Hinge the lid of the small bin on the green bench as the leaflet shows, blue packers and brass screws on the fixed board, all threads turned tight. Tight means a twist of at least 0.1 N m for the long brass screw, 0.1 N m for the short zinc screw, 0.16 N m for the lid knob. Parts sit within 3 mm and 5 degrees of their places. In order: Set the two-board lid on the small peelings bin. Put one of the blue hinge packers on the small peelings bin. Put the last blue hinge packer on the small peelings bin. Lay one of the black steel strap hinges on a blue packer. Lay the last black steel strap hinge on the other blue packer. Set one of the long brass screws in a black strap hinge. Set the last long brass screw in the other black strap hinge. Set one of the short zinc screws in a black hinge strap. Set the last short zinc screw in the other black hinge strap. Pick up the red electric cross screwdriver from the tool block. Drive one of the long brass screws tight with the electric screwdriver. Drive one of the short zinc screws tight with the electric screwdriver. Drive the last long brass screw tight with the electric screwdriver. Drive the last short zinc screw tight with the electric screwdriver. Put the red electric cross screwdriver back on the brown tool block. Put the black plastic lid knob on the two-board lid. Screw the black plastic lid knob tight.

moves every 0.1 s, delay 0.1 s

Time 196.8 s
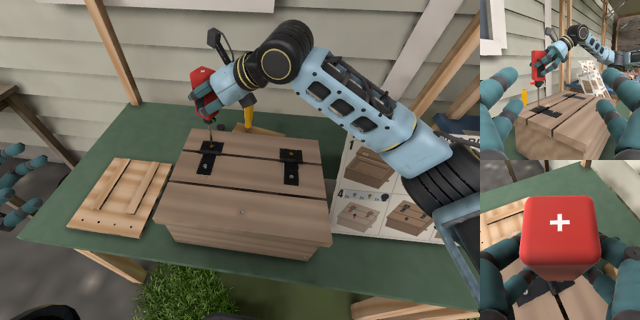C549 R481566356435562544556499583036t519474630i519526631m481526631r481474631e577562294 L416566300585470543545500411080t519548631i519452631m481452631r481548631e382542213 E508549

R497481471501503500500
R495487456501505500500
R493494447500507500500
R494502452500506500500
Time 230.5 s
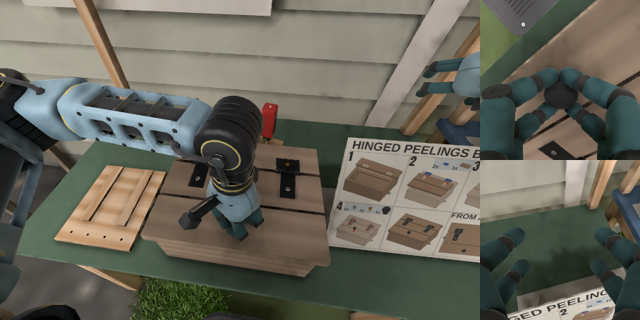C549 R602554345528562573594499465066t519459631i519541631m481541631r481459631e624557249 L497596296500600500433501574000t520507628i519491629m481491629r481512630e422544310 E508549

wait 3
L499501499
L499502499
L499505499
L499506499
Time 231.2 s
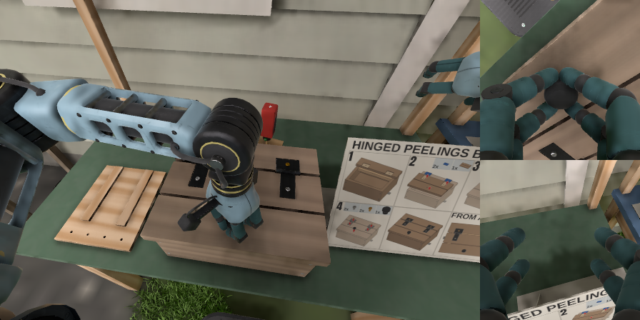C549 R602554345528562573594499465066t519459631i519541631m481541631r481459631e624557249 L497596296500600499433501574000t520507628i519491629m481491629r481512630e422544310 E508549

L499507499
hold
hold
hold
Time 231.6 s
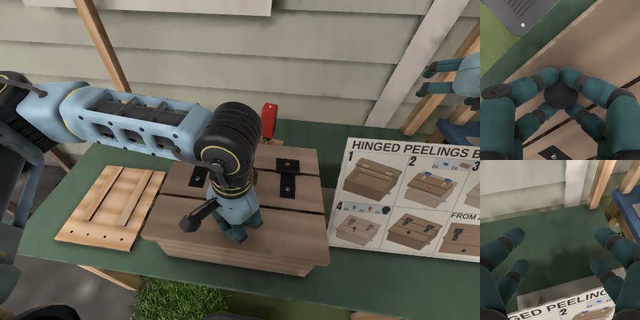C549 R602554345528562573594499465066t519459631i519541631m481541631r481459631e624557250 L497597296500600500433500574000t520507628i519491629m481490629r481512630e422545310 E508549

hold
L499502500
L499501500
L499500500
hold
L498501500
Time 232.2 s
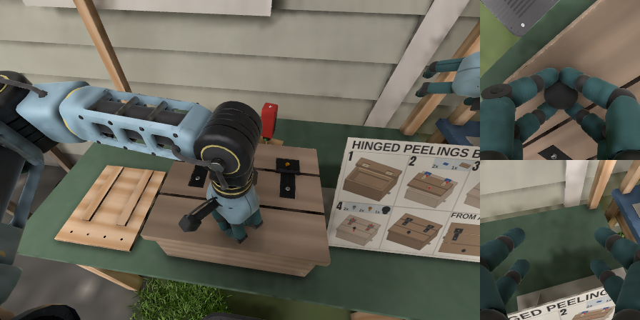C549 R602554345528562573594499465066t519459631i519541631m481541631r481459631e624557250 L497597296500600499433500574000t520507628i519491629m481490629r481512630e422545310 E508549

L498501501
L497501500
hold
L497500498
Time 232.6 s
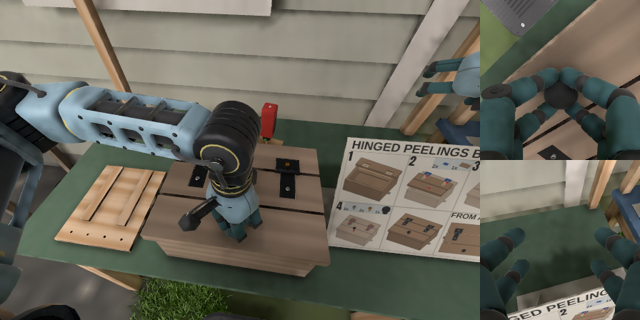C549 R602554345528562573594499465066t519459631i519541631m481541631r481459631e624557250 L497597296500600499433501574000t520507628i519491629m481490629r481512630e422545310 E508549

hold
L498500497
hold
L499500497
hold
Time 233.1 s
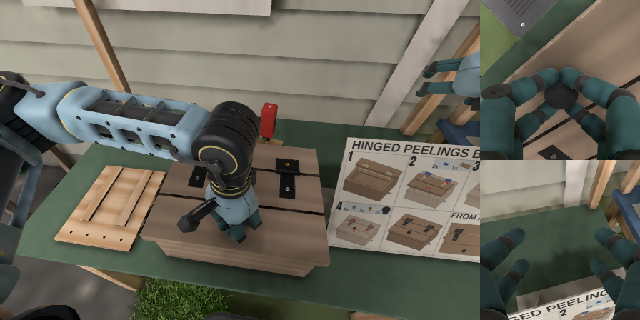C549 R602554345528562573594499465066t519459631i519541631m481541631r481459631e624557249 L497597295500600500433501574000t520507628i519491629m481490629r481512630e421545309 E508549

L500500497
hold
L501501499
hold
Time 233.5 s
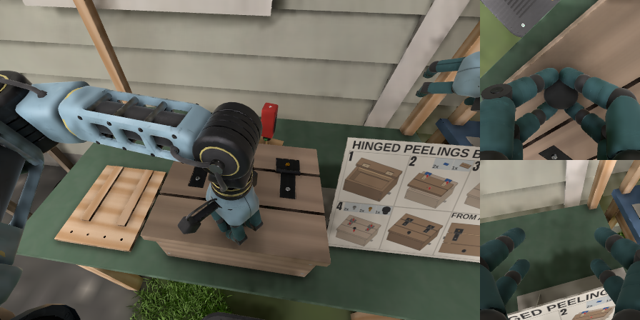C549 R602554345528562573594499465066t519459631i519541631m481541631r481459631e624557249 L497597295500600500433500574000t520507628i519491629m481491629r481512630e422545310 E508549

hold
L500501501
hold
L499501501
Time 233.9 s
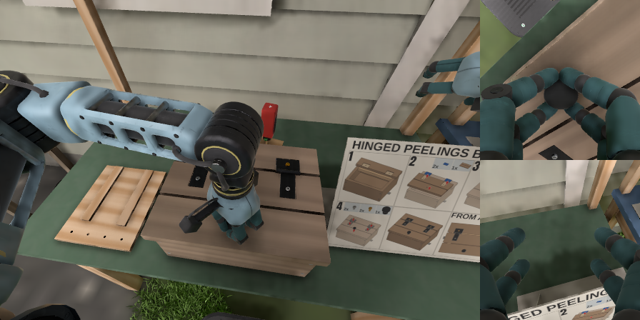C549 R602554345528562573594499465066t519459631i519541631m481541631r481459631e624557250 L497597295500600499433500574000t520507628i519491629m481490629r481512630e422545310 E508549

L499501501
L498501501
hold
L497500500
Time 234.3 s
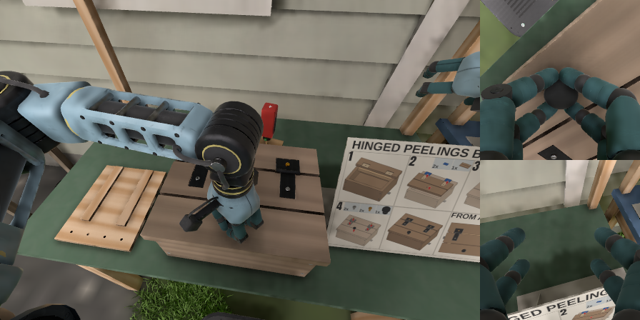C549 R602554345528562573594499465066t519459631i519541631m481541631r481459631e624557250 L497597296500600499433501574000t520507628i519491629m481490629r481512630e422545310 E508549

L498499498
L498499497
L499500497
L499502498
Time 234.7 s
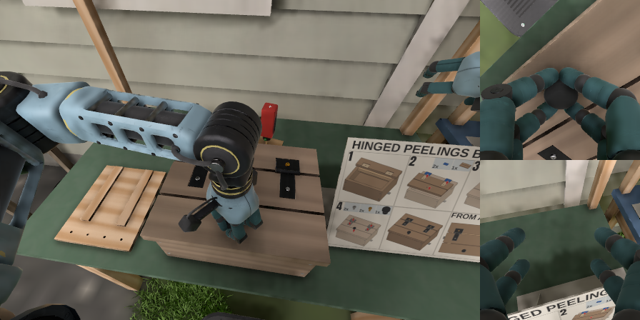C549 R602554345528562573594499465066t519459631i519541631m481541631r481459631e624557249 L497597296500600499433501574000t520507628i519491629m481490629r481512630e422545310 E508549

hold
L499503498
hold
hold
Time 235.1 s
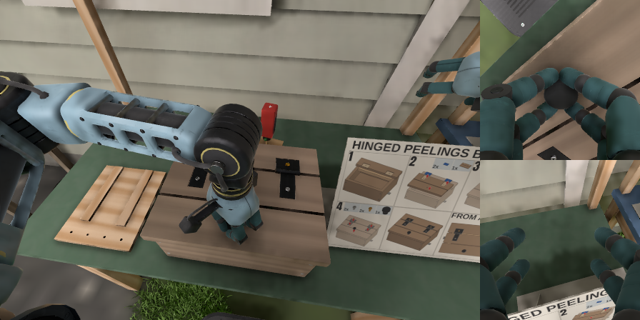C549 R602554345528562573594499465066t519459631i519541631m481541631r481459631e624557249 L497598296500600500433500574000t520507628i519491629m481490629r481512630e422545310 E508549

hold
L498500498
hold
hold
L498499498499523501500t499489495i500523487m500523487r500475486
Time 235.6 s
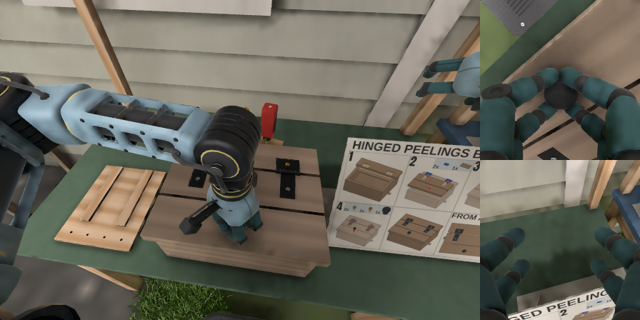C549 R602554345528562573594499465066t519459631i519541631m481541631r481459631e624557249 L497599295500600500433500574000t520507628i519491629m481491629r481512630e422545309 E508549

L498499498499546501500t499492497i500519490m500519490r500479489
L498499498500566501500t499494498i500516492m500516492r500481491
L498499498500575500500t498495498i500514493m500514493r500483492
L498500498500578500500t498495498i500513494m500512494r500485493
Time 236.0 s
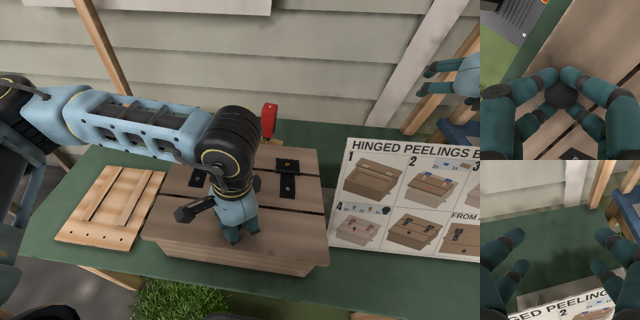C549 R602554345528562573594499465066t519459631i519541631m481541631r481459631e624557249 L497598295500600499461500592001t520508628i519491630m481490629r481512630e422546310 E508549

L498500498500579500500t498496498i500512494m500511495r500486494
L498500498500579501500i500511495
L498500499500579500500t499496499m500510496r500487495e500503500
L498500499500580501500i500510496
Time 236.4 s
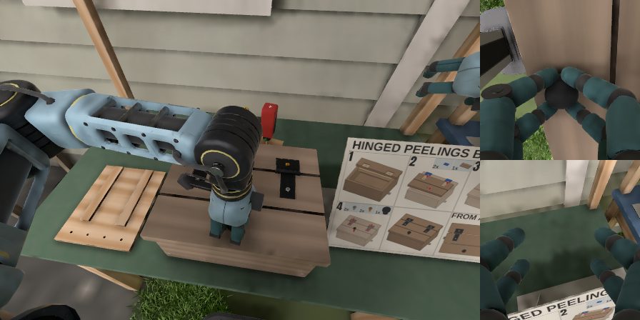C549 R602554345528562573594499465066t519459631i519541631m481541631r481459631e624557249 L497598295500600500540500592002t520509629i519490630m481490629r481513630e422548310 E508549

L499499499500580500500t499496499m500509496
L499500498500580500500r500488495
L499500498500580500500i500510495
L499500498500580500500
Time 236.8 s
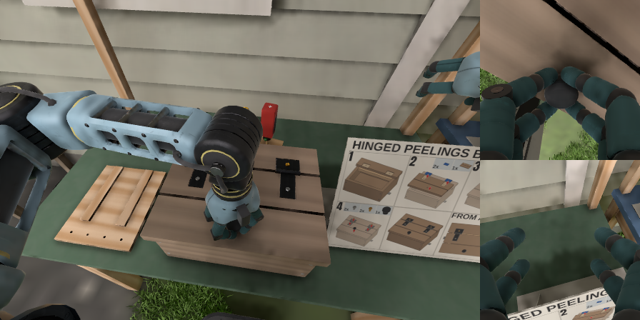C549 R602554345528562573594499465066t519459631i519541631m481541631r481459631e624557249 L497598296499600500597500524002t520508629i519490630m481490630r481513630e422549310 E508549

L499500498500580500500t498497498
L499500498500579500500
L499499498500579500500
L499499498500579500500
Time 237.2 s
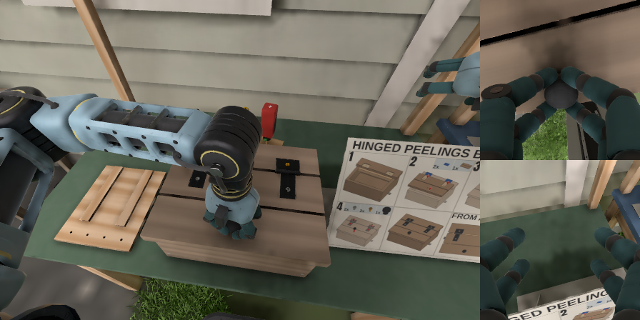C549 R602554345528562573594499465066t519459631i519541631m481541631r481459631e624557249 L497598296500600501589501454002t520508629i519490630m481490630r481513630e422550310 E508549

L499499498500580500500e500502500
L499499498500580500500
L498499498500580500500
L498499498500580500500
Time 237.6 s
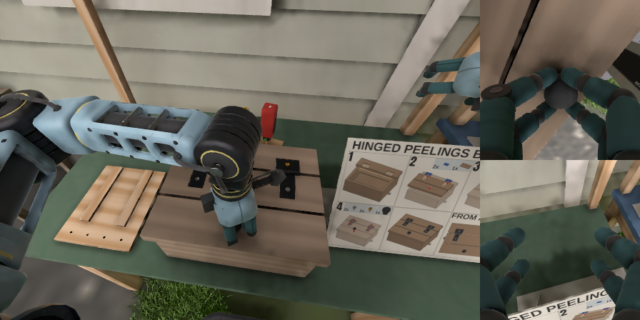C549 R602554345528562573594499465066t519459631i519541631m481541631r481459631e624557249 L497599296500600501527501404002t520508628i519490630m481489630r481513630e422552310 E508549

L498499498500580500500
L498499498500580500500
L498499498499579500500
L498499498499579500500
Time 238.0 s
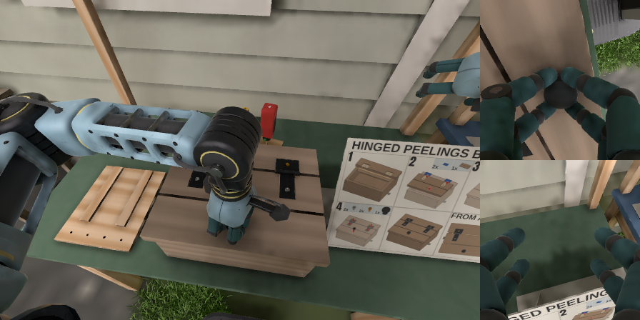C549 R602554345528562573594499465066t519459631i519541631m481541631r481459631e624557249 L497599296500600501448501415003t520508628i519490630m481489630r481512630e422553310 E508549

L498499498499576500500
L498499498500557500500
L498499498500535500500
hold
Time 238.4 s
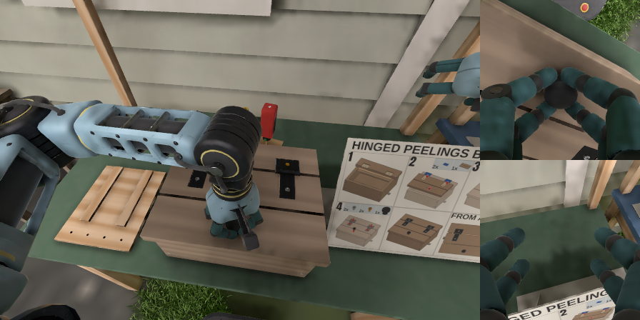C549 R602554345528562573594499465066t519459631i519541631m481541631r481459631e624557249 L497599296500600500403500475003t520508628i519490630m481489630r481512630e422554310 E508549

hold
hold
hold
L498499498500498500500t499498500i500509496m500509497r500489496
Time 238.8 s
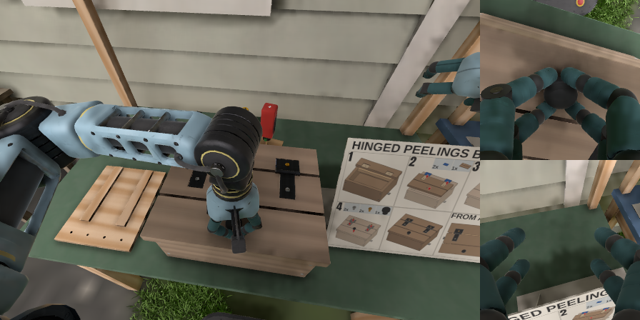C549 R602554345528562573594499465066t519459631i519541631m481541631r481459631e624557249 L497599296500600500401500489002t520508628i519490630m481489630r481512630e423554310 E508549

L498499498500496500500t499501501i500505498m500505498r500494498
L498499498500494500500t499508502i500495500m500496500r500503500
L498499498500490500500t499513502i500489501m500490501r500509501e499496500
L498499498500472500500t499514502i500488501m500489501r500510501
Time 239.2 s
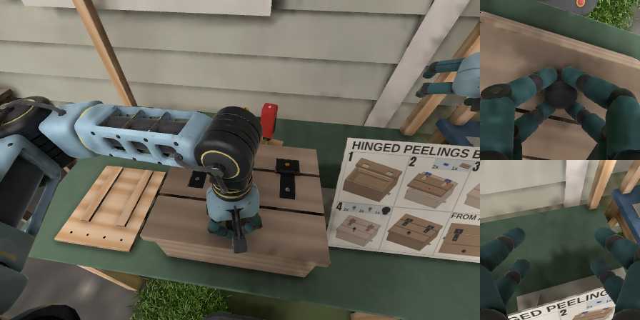C549 R602554345528562573594499465066t519459631i519541631m481541631r481459631e624557249 L497599296500600500401500486004t520509629i519489630m481488630r481513630e423554310 E508549

L499500498500451500500t499510501i500489501m500489501r500510501
L499500499500434500500t500503500i500495500m500494500r500505500
L499500500500425500500i500499500m500498500r500502500
L499499500500421500500t500499500m500501500r500499500
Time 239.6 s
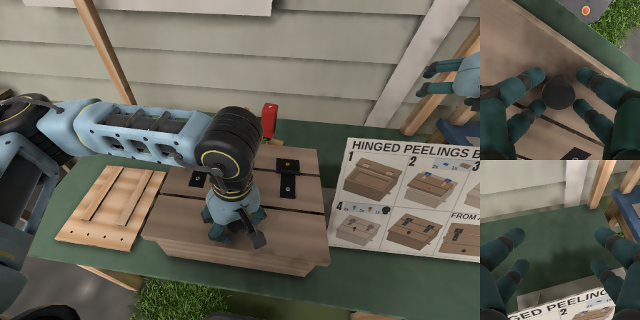C549 R602554345528562573594499465066t519459631i519541631m481541631r481459631e624557249 L497599296500600500414500450030t519523631i519477631m481477631r481523631e423553310 E508549

L498499500500419500500r500499500
L498499499500419500500
L499499499500419500500e498496500
L499500499500419500500
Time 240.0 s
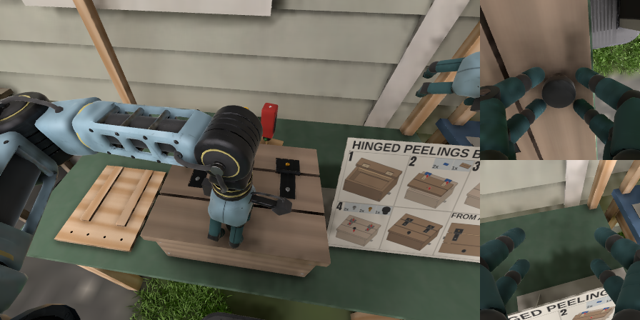C549 R602554345528562573594499465066t519459631i519541631m481541631r481459631e624557249 L497598296500600500478500402028t519522631i519478631m481477631r481522631e423552310 E508549

L499500499500419500500
L499500499500419500500
L499499499500419500500e500493499
L499499499500419500500
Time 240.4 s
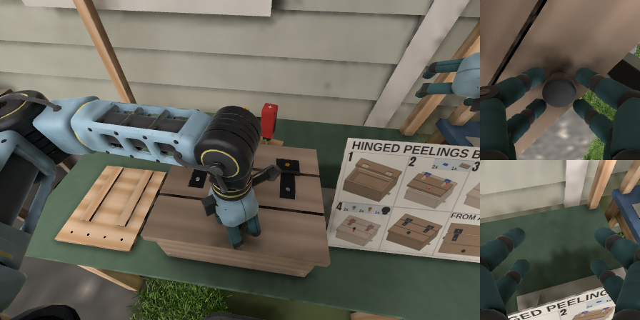C549 R602554345528562573594499465066t519459631i519541631m481541631r481459631e624558249 L497599296500600499559499419028t519522631i519478631m481478631r481522631e422552310 E508549

L499499499500419500500
L499499499500419500500
L499500499500419501500
L499500499500419501500
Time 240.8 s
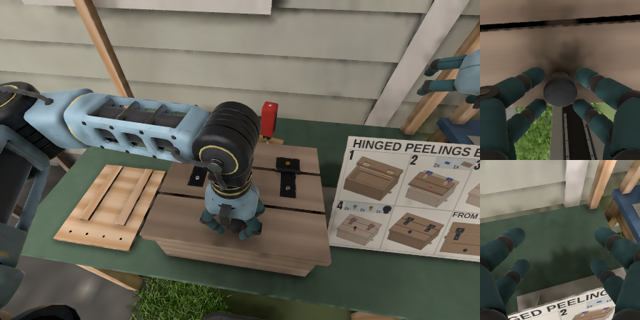C549 R602553345528562573594499465066t519459631i519541631m481541631r481459631e624557250 L497597296501600500600499500028t519522631i519478631m481478631r481522631e422548310 E508549

L499500499500419501500
L499499499500419500500
L499499499500419500500
L499499499500419500500
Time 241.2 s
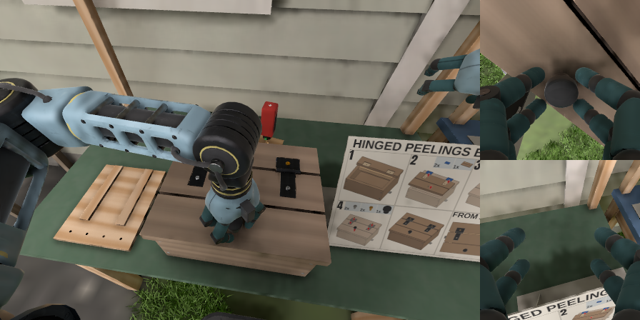C549 R602553345528562573594499465066t519459631i519541631m481541631r481459631e624557250 L497597296500600500574500567028t519522631i519478631m481478631r481522631e422547310 E508549

L499500499500419500500
L499500499500419500500
L499500499499420500500t500495500i500505500m500504500r500495500
L499500499499419500500
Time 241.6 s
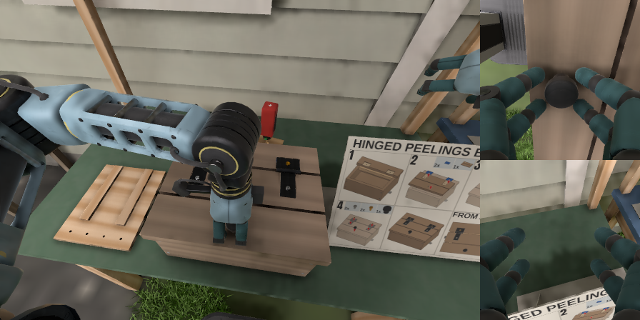C549 R602553345528562573594499465066t519459631i519541631m481541631r481459631e624557250 L497597296500600500499500600028t519522631i519478631m481478631r481522631e422546310 E508549

L499500499499423500500t500495500i500505500m500504500r500495500
L499500499500444500500t500495500i500505500m500504500r500495500
L499499499500469500500t500495500i500505500m500504500r500495500
L499499499500490500500t500495500i500505500m500504500r500501500
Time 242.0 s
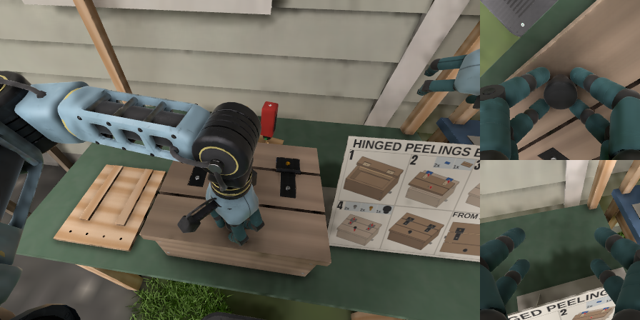C549 R602553345528562573594499465066t519459631i519541631m481541631r481459631e624557250 L497597296500600500428500570017t519516631i519483631m481482631r481517631e422544309 E508549

L499499499500504500500t500495500i500505500m500504500r500501500
L499500499500527500500t500499500i500505500m500505500e501498500
L499500499500550500500t500501500i500505500m500499500
L499500499500568500500i500503500m500499500
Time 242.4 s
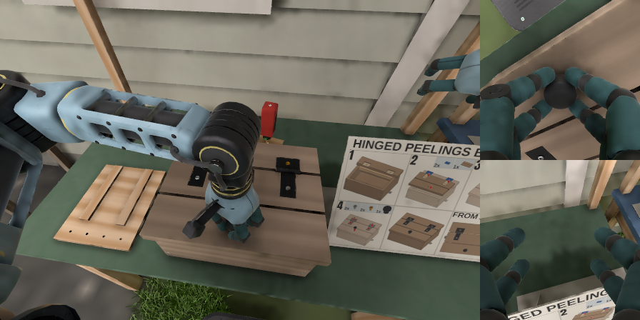C549 R602553345528562573594499465066t519459631i519541631m481541631r481459631e624557250 L497597296500600500426500567008t519512631i519488631m481485631r481517631e422544309 E508549

L499500499500577500500t500495499i500505498m500505498r500494498
L499500499500580499500t500491497i500509495m500511496r500489496
L499500499500581499500t500489496i500513493m500514494r500485494
L499499499501582499500i500512494
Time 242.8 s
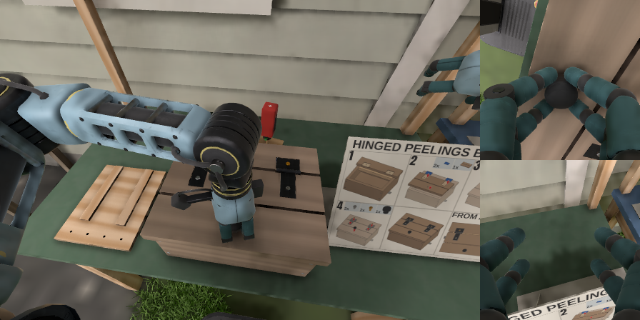C549 R602553345528562573594499465066t519459631i519541631m481541631r481459631e624557250 L497598296500600499490501599005t519511631i519490631m481487631r481516631e422546310 E508549

L500499499501582499500r500487495
L500499498501582500500t499493497
L500499498501582500500e501503501
L500499498500582500500
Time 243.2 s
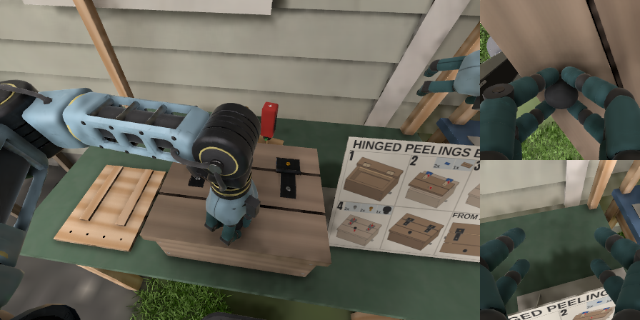C549 R602553345528562573594499465066t519459631i519541631m481541631r481459631e624557249 L497598296500600500568500573001t520509630i519491630m481488630r481515630e422548310 E508549

L500499498500583500500
L500499497500583499500
L500499497500583499500
L499499497500582499500
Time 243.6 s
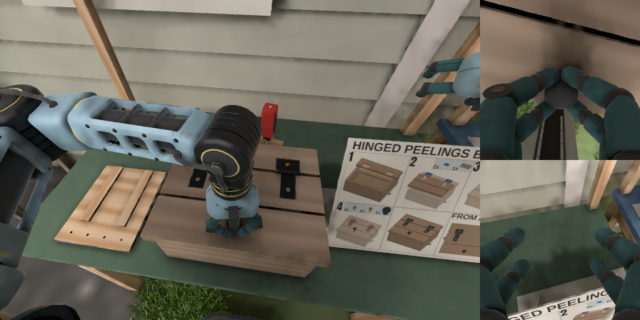C549 R602554345528562573594499465066t519459631i519541631m481541631r481459631e624557249 L497599296500600500600500497001t520509630i519491630m481488630r481515630e422550310 E508549

L499499496500582499500
L499499496500582500500
L498499496500583500500e500502501
L498499497500583500500e500501501
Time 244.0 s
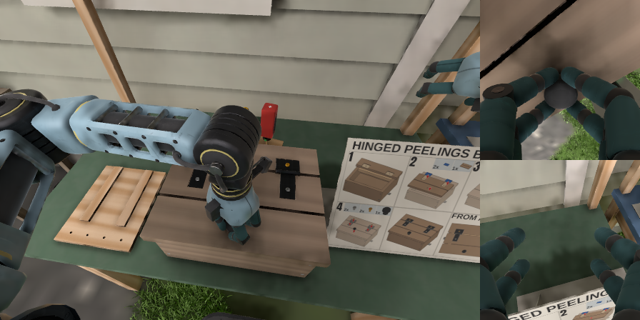C549 R602554344528562573594499465066t519459631i519541631m481541631r481459631e624557249 L497599296500600500564500423001t520508630i519491630m481488630r481514630e422551310 E508549

L498499497500583499500
L497499497500582499500
L497499497500582499500
L497499498500582500500
